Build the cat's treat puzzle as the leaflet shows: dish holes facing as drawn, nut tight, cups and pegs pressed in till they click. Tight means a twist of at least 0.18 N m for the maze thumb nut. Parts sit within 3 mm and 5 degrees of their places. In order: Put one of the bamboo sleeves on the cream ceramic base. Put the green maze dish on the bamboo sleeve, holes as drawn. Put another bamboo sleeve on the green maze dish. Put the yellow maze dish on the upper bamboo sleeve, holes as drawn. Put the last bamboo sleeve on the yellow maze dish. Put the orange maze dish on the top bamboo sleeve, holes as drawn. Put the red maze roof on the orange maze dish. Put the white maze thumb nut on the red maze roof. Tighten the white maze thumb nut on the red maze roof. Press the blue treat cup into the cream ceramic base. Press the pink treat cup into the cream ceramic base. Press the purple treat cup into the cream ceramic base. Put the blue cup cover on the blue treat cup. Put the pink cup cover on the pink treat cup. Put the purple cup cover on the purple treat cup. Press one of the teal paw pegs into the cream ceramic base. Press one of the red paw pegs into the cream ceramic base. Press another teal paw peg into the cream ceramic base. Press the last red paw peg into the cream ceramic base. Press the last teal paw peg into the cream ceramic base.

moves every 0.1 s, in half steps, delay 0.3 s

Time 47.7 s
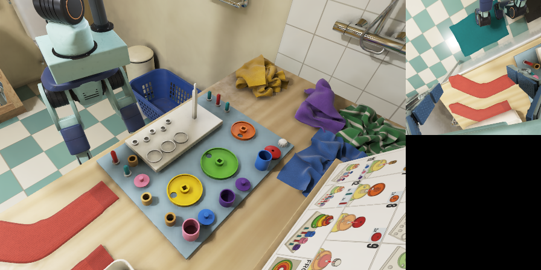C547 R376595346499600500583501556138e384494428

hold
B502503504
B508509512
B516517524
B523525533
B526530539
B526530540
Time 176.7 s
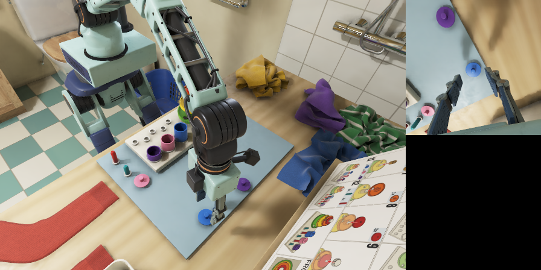C547 R507639319500600500553500415057e467539391

R500532500
R500514500
hold
hold
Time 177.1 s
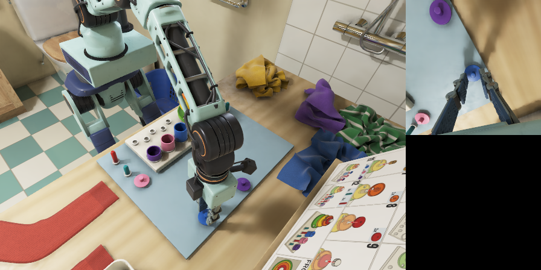C547 R507647319500600500553500415028e468543389

hold
R500500500500500500472
hold
hold
hold
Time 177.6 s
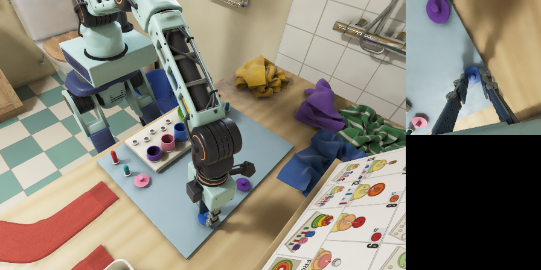C547 R507649319500600500553500415028e468544389

hold
hold
hold
hold
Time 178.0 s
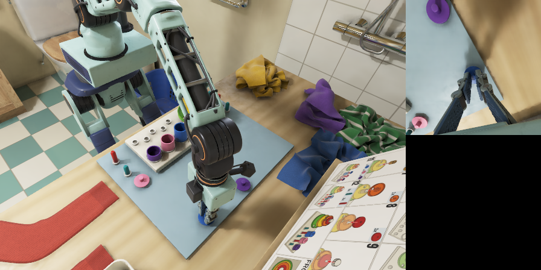C547 R507649319500600500553500415012e468544389

R499480504
R496460516
R486448543
R479450570
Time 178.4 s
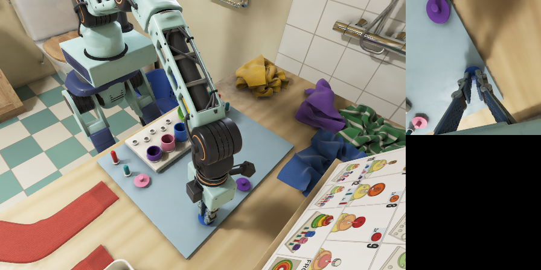C547 R507649319500600500553500415011e468544389

R477454584
R474462589
R473468591
R471470592
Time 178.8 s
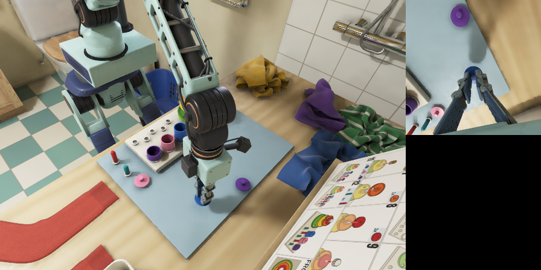C547 R504638330501600499553499415011e466530396

R471474592
R471478592
R473480594
R471480595
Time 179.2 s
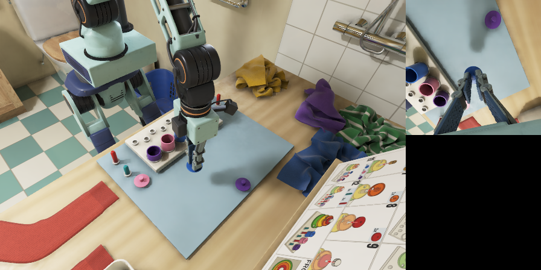C547 R498631350501600499553499415011e460513410

R473484594
R474490589
R481502568
R486512543
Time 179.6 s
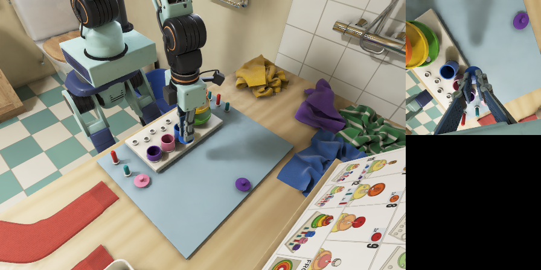C547 R491627370501600499553499415011e453502424

R495512520
hold
R500500500
hold
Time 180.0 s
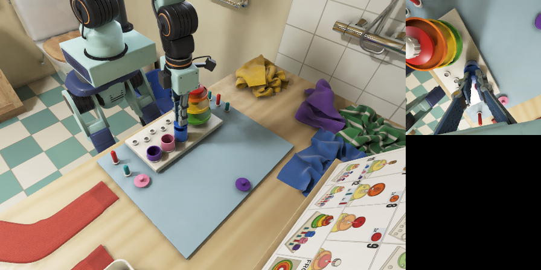C547 R487628383500600500553500415011e447497432

hold
R500508500
R500516500
R500520500
R500518500
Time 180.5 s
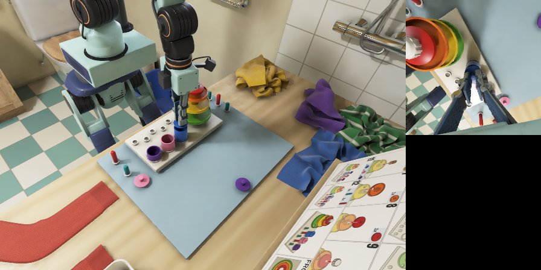C547 R487628384500600500553500415011e447497432

R499518501
R500518500
R500516497
hold
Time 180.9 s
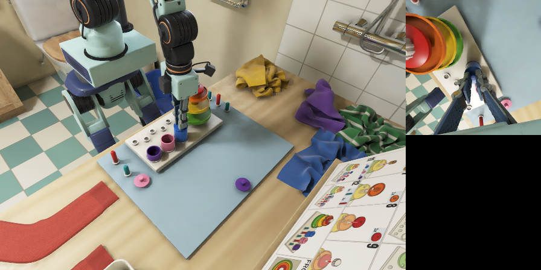C547 R487632384500600500553500415011e449498431

hold
R500510497500500500517
hold
hold
R499508501
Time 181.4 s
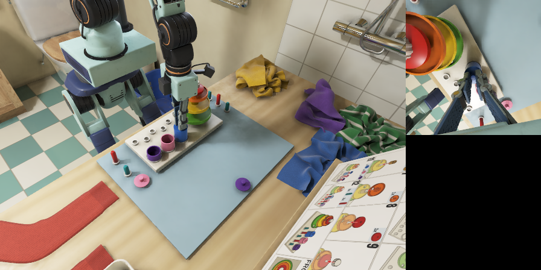C547 R487633384500600500553500415013e450499430

R499508501500500500497
hold
hold
hold
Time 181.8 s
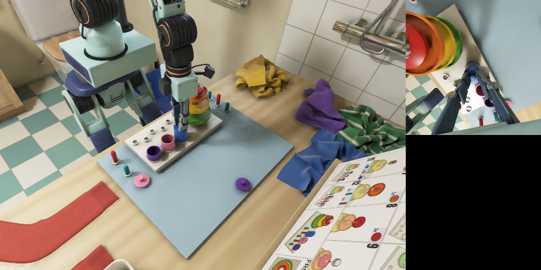C547 R487633384500600500553500415026e450499430

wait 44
R500496500
R499476499
R489460483
R470454456
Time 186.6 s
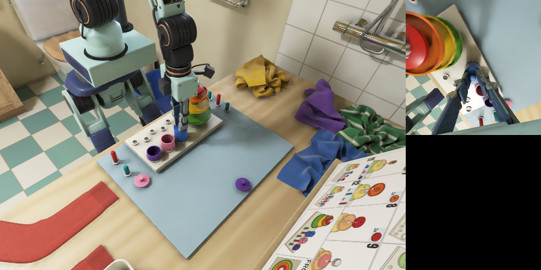C547 R487633384501600500553500415024e450499430

R454468430
R445494419
R443516416
R444530414e501522439
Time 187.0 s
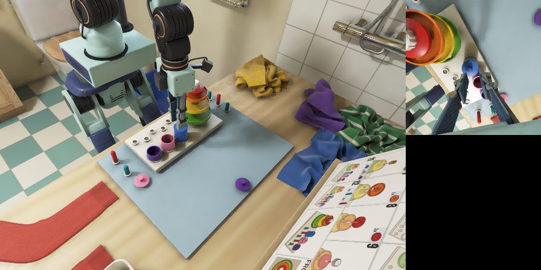C547 R484626379500600500553500415027e446497432

R443536416
R445544419
R453546431
R466542449
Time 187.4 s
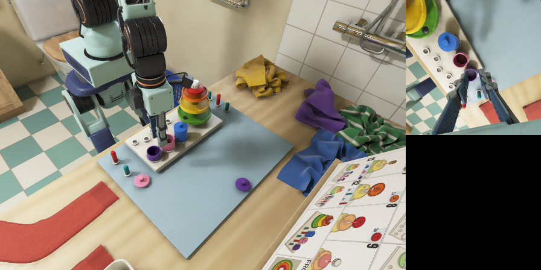C547 R472628361500600501553500415027e445500421

R480528472
R493514487
R500502497
hold
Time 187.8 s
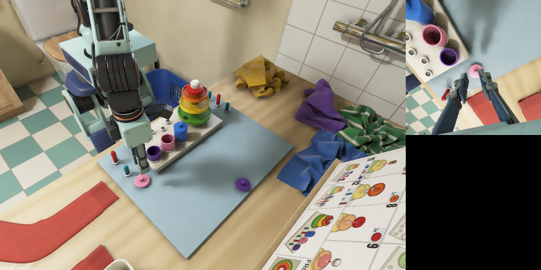C547 R462637347500600501553501415027e446507408

hold
hold
R501524501
R501546501
